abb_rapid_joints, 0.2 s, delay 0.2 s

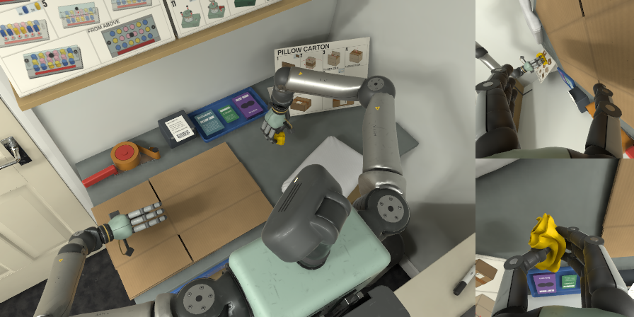R joints 105 40 -118 84 -71 16 39, 597 -291 113, 0 6 -100, -8 100 6, 11, tips 0 -11 142, 23 9 146, 0 17 147, -23 9 145. L joints 72 73 -104 94 -11 56 18, 504 246 123, 11 -96 -27, 50 29 -82, 126, tips 0 75 145, 23 -73 146, 0 -73 147, -23 -73 147. Torso joints 740. Camera -100 259 1258, 49 -27 -83, -48 -88 1
T_ROB_R: MoveAbsJ [105.4,40.2,-118.4,83.7,-70.7,16.0,38.7], vmax, fine, tool0;
T_ROB_R: g_MoveTo 10.5;
T_ROB_R: Set_thumb [0.0,-11.4,142.3];
T_ROB_R: Set_index [23.0,9.3,145.7];
T_ROB_R: Set_middle [0.0,16.8,146.8];
T_ROB_R: Set_ring [-23.0,9.5,145.3];
T_ROB_L: MoveAbsJ [72.0,73.2,-104.0,93.7,-11.2,55.9,17.9], vmax, fine, tool0;
T_ROB_L: g_MoveTo 126.1;
T_ROB_L: Set_thumb [0.0,75.2,144.8];
T_ROB_L: Set_index [23.0,-72.8,146.4];
T_ROB_L: Set_middle [0.0,-72.8,146.6];
T_ROB_L: Set_ring [-23.0,-72.8,146.9];
Set_torso [739.6];

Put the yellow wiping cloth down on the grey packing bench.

T_ROB_R: MoveAbsJ [98.5,31.6,-119.4,68.4,-67.5,17.7,36.0], vmax, fine, tool0;
T_ROB_R: g_MoveTo 0.2;
T_ROB_R: Set_thumb [0.0,7.1,133.1];
T_ROB_R: Set_index [23.0,-0.7,141.3];
T_ROB_R: Set_middle [0.0,1.9,141.0];
T_ROB_R: Set_ring [-23.0,0.6,141.2];
T_ROB_L: MoveAbsJ [55.8,85.6,-94.0,92.2,8.3,49.3,52.1], vmax, fine, tool0;
T_ROB_L: Set_thumb [0.0,75.1,144.9];
T_ROB_L: Set_middle [0.0,-72.7,146.7];
T_ROB_L: Set_ring [-23.0,-72.3,147.0];
